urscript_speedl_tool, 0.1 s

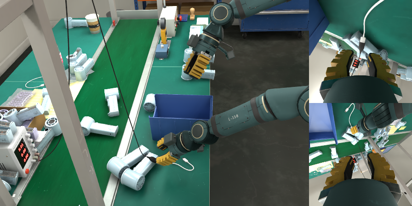R 75 543 852, -52 75 -41, 24 -33 -91, 34. L -41 797 750, -72 65 23, -7 26 -96, 34. Camera 1629, -5 61 79, 100 8 0

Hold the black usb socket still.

speedl(in_tool([0.000, 0.000, 0.000, 0.00, 0.00, 0.00]), a=5) # right
rq_move(161) # right
speedl(in_tool([0.000, 0.000, 0.000, 0.00, 0.00, 0.00]), a=5) # left
rq_move(158) # left
